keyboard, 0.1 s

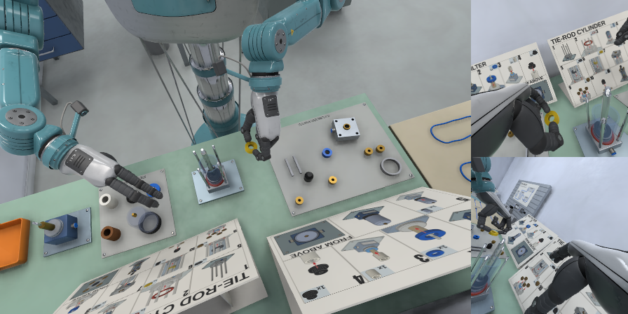R -236 465 169, 46 88 -11, 71 -44 -55, 96, tips 15 -12 123, 21 106 124, 4 106 125. L -16 518 270, -35 92 -17, -43 0 91, 13, tips 18 -27 107, 18 -65 108, 7 -45 62. Base. Camera 669, -9 90 43, 99 10 0

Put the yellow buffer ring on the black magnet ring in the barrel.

L> a19 r12 s4 e1 x13
